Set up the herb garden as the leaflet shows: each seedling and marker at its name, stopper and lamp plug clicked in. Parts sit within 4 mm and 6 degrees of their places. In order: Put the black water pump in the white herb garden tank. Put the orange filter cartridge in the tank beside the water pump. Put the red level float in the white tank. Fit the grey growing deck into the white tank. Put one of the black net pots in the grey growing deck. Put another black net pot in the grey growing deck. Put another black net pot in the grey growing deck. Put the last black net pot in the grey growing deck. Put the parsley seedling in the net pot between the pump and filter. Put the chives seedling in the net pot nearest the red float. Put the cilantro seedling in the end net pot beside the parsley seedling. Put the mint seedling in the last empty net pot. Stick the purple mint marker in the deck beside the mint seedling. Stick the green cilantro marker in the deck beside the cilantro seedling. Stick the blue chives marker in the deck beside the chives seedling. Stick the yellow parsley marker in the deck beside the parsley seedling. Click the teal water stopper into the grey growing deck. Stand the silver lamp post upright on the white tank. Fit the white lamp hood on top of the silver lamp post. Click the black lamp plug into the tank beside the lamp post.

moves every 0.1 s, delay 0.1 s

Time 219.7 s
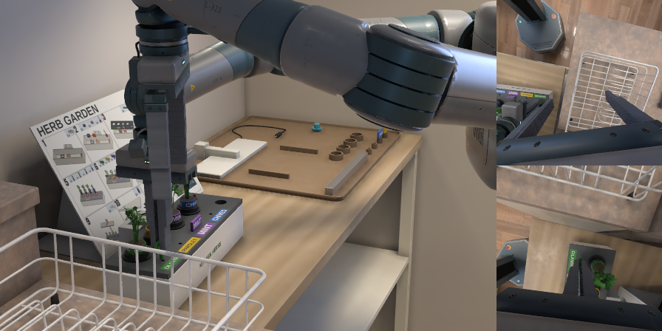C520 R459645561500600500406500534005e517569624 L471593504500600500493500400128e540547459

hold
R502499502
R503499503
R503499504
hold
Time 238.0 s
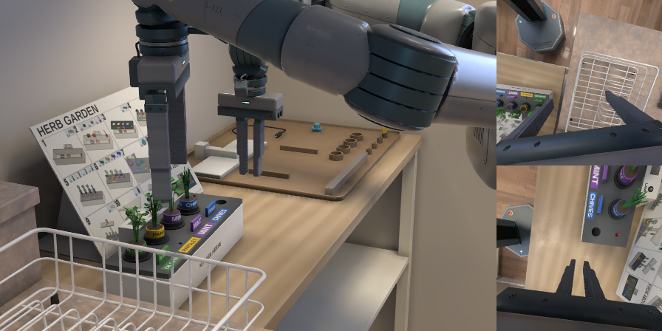C520 R500643648499600500407499536020e539557722 L471593504500600500493500400128e540547459

R549503576
R549503576501501499500
R549504575
R549504575501501499500e585516545
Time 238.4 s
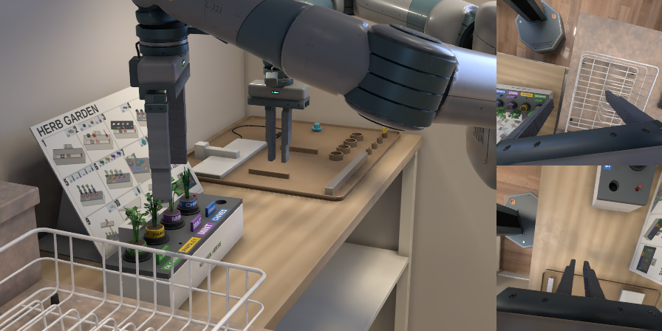C520 R516644673499600500407499536020e562560743 L471593504500600500493500400128e540547459

R549504575e587518537
R549503575500501499500e592519531
R549504575
R549503575501501499500
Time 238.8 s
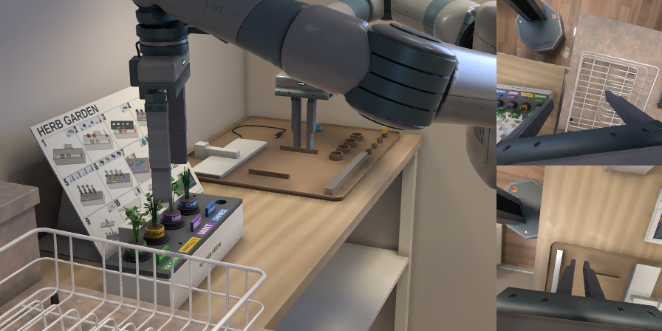C520 R530645695500600500407500537020e592566757 L471593504500600500493500400128e540547459

R549504575501501499500
R549503575
R549504575501502499500
R549503575
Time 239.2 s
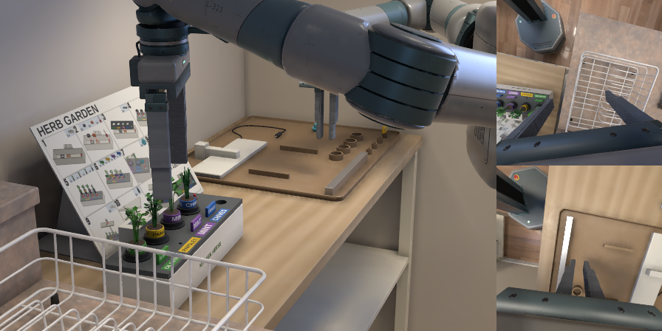C520 R545647719500600500408500538020e623576761 L471593504500600500493500400128e540547459

R549503575e566525487
R549503575e558523485
R549503575501501500500e550519484
R549504576e544516484
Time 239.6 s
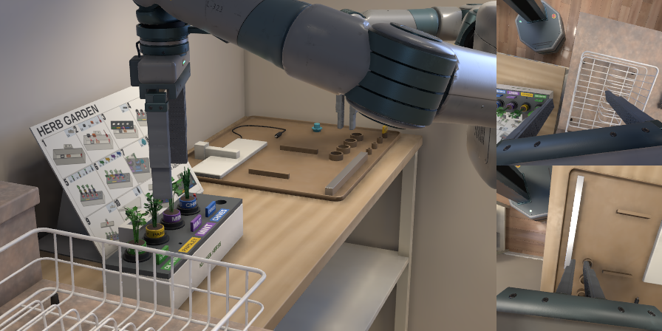C520 R563648747500600499408500539020e647585757 L471593504500600500493500400128e540547459

R549503576e535510486
R549503576e528508488
R549503575502501499500e520504491
R549503574e515502493
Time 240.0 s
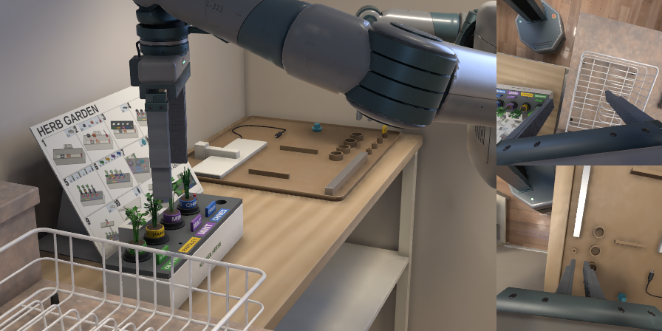C520 R576649768499600499408500540020e661589752 L471593504500600500493500400128e540547459

R546504571e509499496
R538511557501501500500e504501498
R527516541
R515514522
